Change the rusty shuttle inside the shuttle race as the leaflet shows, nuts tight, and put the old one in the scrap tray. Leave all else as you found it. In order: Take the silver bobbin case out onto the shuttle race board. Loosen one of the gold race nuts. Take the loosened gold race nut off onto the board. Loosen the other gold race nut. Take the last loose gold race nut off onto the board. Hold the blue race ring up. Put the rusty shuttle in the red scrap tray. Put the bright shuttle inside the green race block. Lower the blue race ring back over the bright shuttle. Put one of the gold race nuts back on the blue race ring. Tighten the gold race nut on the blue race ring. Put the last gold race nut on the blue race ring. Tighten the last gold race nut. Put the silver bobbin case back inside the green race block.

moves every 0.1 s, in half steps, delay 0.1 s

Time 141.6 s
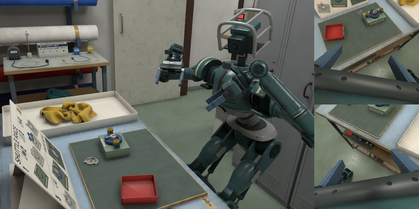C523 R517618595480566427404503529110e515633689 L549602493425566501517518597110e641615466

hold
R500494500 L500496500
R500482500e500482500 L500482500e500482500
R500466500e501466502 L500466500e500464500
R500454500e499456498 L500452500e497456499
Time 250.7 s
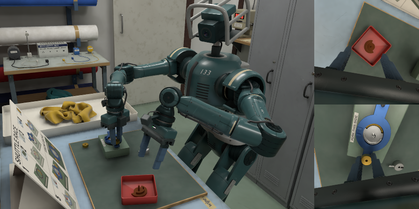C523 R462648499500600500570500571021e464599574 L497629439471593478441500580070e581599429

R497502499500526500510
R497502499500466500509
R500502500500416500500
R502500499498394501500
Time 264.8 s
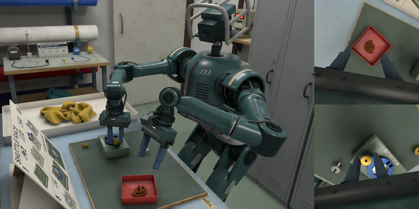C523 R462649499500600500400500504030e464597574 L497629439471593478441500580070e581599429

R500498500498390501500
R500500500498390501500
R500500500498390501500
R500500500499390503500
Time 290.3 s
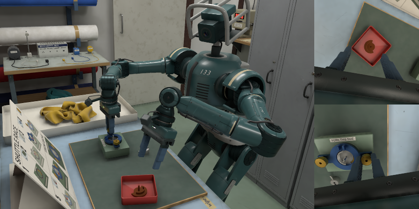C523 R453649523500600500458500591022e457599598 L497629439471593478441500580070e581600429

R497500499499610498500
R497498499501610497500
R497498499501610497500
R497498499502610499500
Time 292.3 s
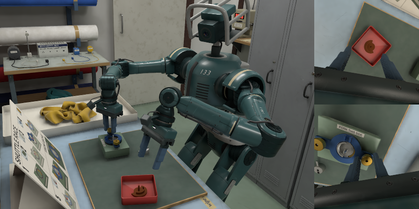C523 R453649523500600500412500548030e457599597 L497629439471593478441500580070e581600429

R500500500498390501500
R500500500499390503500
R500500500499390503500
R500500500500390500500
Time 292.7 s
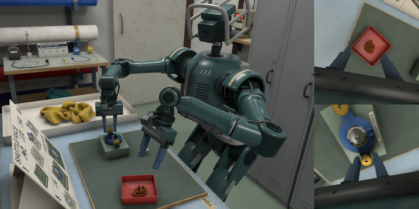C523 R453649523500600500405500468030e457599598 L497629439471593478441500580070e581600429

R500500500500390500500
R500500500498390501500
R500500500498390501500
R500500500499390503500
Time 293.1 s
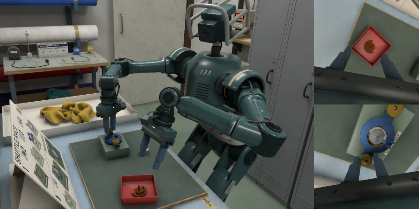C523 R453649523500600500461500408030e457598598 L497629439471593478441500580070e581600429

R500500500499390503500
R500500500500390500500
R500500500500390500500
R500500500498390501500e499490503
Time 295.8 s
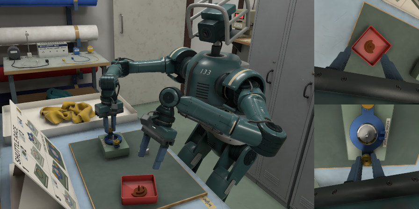C523 R453649523500600500414500449021e457598598 L497629439471593478441500580070e581599429

R499500498499610498500
R499500498499610498500
R499500498501610497500
R499500498501610497500
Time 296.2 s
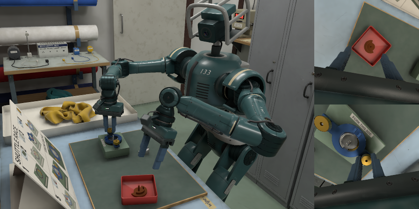C523 R453649523500600500405500530021e457599598 L497629439471593478441500580070e581599429

R499500498501608497500
R499500498499610498500
R499500498499610498500
R499500498501610497500
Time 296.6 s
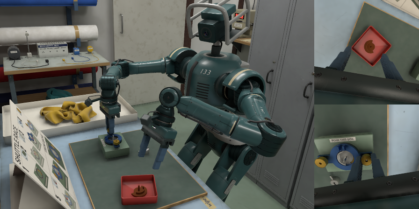C523 R453649523500600500458500591021e457600597 L497629439471593478441500580070e581599429

R499500498501610497500
R497500499499610498500e499500503
R497500499499610498500
R497500499501610497500
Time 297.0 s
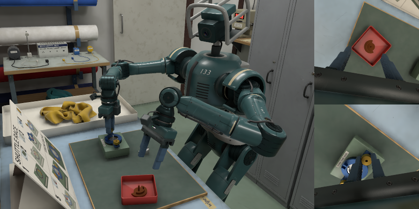C523 R453649523500600500539500592021e457601597 L497629439471593478441500580070e581599429

R497500499501604497500
R497500499500570500500
R498500501500526500510
R498500501500466500509
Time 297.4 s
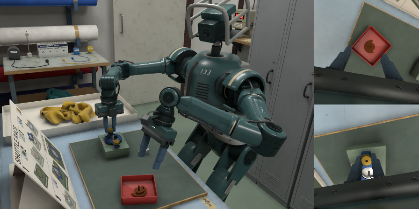C523 R453649523500600500590500545021e457602597 L497629439471593478441500580070e581599429

R500500500500414500500
R500500500499394503500
R500500500499390503500
R500500500498390501500
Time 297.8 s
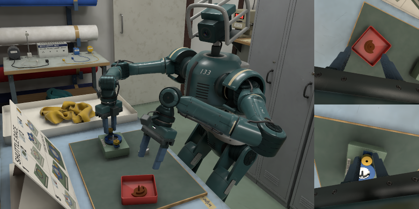C523 R453649523500600500557500582030e457601598 L497629439471593478441500580070e581599429

R502500499498390501500
R500500500499390503500
R500500500501390502500
R500500500500390500500
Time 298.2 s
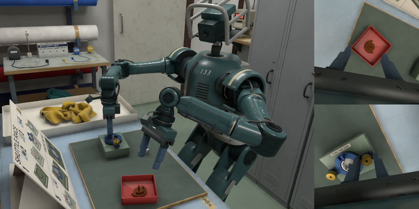C523 R453649523500600500477500597030e457600598 L497629439471593478441500580070e581599429

R500500500498392501500
R498500501498390501500
R500500500499390503500
R500500500499390503500
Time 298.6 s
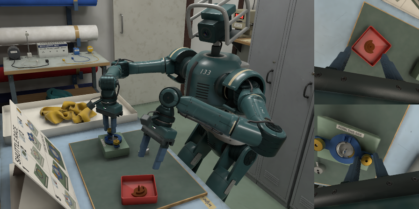C523 R453649523500600500413500548030e457600598 L497629439471593478441500580070e581599429

R500500500498390501500
R500500500498390501500
R500500500498392501500
R500500500500390500500
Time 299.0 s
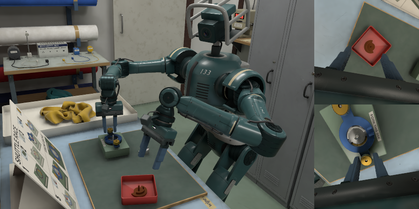C523 R453649523500600500406500467030e457599598 L497629439471593478441500580070e581599429

R500500500501390502500
R502500499499390503500
R502498499498390501500
R500498500498392501500
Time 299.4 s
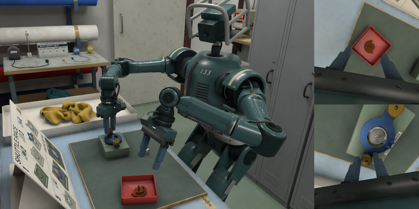C523 R453649523500600500461500408030e457598598 L497629439471593478441500580070e581599429

R498500501498392501500
R500502500501390502500
R500500500501390502500
R500500500498390501500
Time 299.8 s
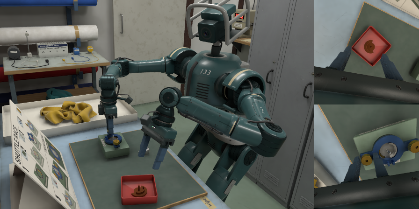C523 R453649523500600500542500409030e457598598 L497629439471593478441500580070e581599429

R500500500498398501500
R500500500500432500500
R500500500501468502483
R500500500501488502500
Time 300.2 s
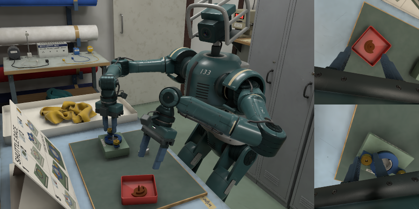C523 R453649523500600500591500458030e457598598 L497629439471593478441500580070e581599429

hold
hold
hold
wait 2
R500500500499546498500
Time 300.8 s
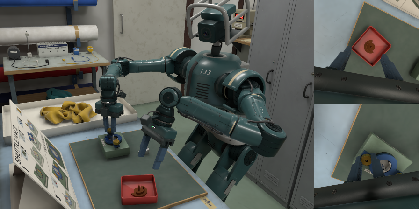C523 R453649523500600500593500463021e457597598 L497629439471593478441500580070e581599429

R500500500499592498500e499498503
R500500500501608497500
R500500500501610497500
R500500500501610497500
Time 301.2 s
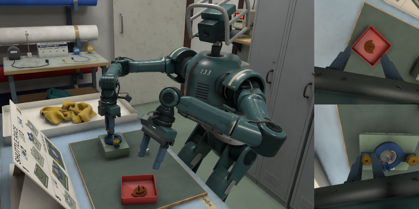C523 R453649523500600500551500414022e457597598 L497629439471593478441500580070e581599429

R500500500499610498500
R500500500499610498500
R500500500501610497500
R500500500501610497500
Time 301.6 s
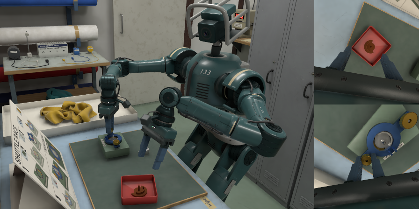C523 R453649523499600500470500405022e457598598 L497629439471593478441500580070e581599429

R500500500501610497500
R500500500501610497500
R499500498501610497500
R499500498502610499500
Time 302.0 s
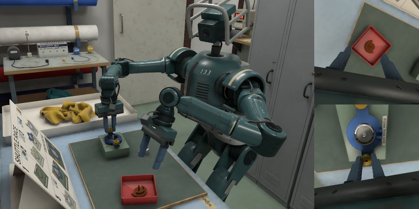C523 R453649523500600500409500458021e457599598 L497629439471593478441500580070e581599429

R499500498502610499500
R499500498501610497500
R499500498501610497500
R499500498501610497500e500498500
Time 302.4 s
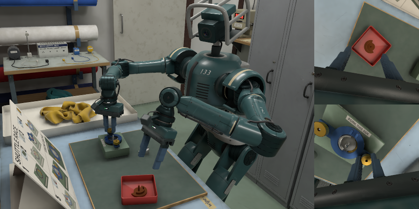C523 R453649523500600500408500540022e457600598 L497629439471593478441500580070e581599429

R499500498499610498500
R499500498499610498500
R499500498501610497500
R499500498501610497500
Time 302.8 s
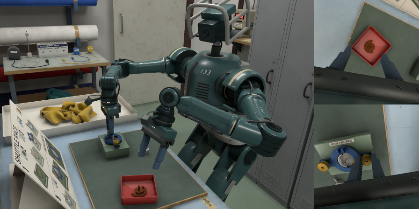C523 R453649523500600500468500595022e457600598 L497629439471593478441500580070e581599429

R499500498499610498500
R497500499500610500500
R497500499501610497500
R497500499501610497500
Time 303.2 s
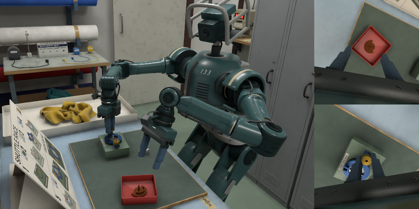C523 R453649523500600500549500587022e457601597 L497629439471593478441500580070e581599429

R497500499502604499500
R497500499500570500500
R497500499500524500510
R498500501500464500509
